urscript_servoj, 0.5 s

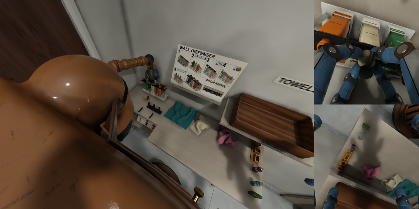R joints 83 74 -70 127 88 -115 -49, 487 -454 468, 0 0 -100, 0 100 0, 195, tips 0 -110 179, 109 0 179, 0 109 179, -109 0 179. L joints 80 76 -100 81 75 -69 -12, 654 680 198, 16 3 -99, -95 29 -15, 28, tips 0 24 178, 23 0 178, -1 -24 178, -25 1 179. Torso joints 510. Base. Head 45 53. Camera 88 53 945, 42 42 -80, 71 -70 0
servoj([1.4462, 1.2880, -1.2224, 2.2123, 1.5403, -2.0138, -0.8616]) # right
rq_move(0) # right
set_thumb([0.000, -0.110, 0.179]) # right
set_index([0.109, 0.000, 0.179]) # right
set_middle([0.000, 0.109, 0.179]) # right
set_ring([-0.109, 0.000, 0.179]) # right
servoj([1.3879, 1.3219, -1.7399, 1.4104, 1.3049, -1.2033, -0.2132]) # left
rq_move(218) # left
set_thumb([0.000, 0.024, 0.178]) # left
set_index([0.023, 0.000, 0.178]) # left
set_middle([-0.001, -0.024, 0.178]) # left
set_ring([-0.025, 0.001, 0.179]) # left
set_torso([0.510])
set_base([0.000, 0.000, 0.0000])
set_head([0.7896, 0.9304])

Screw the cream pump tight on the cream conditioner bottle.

servoj([1.4471, 1.2857, -1.2255, 2.2129, 1.5369, -2.0126, -0.8627]) # right
servoj([1.3745, 1.3718, -1.8030, 1.4096, 1.3532, -1.1526, -1.1420]) # left
rq_move(238) # left
set_thumb([0.000, 0.014, 0.174]) # left
set_index([0.009, 0.001, 0.171]) # left
set_middle([0.000, -0.010, 0.171]) # left
set_ring([-0.010, 0.000, 0.171]) # left
set_torso([0.511])
set_base([0.000, 0.000, -0.0001])
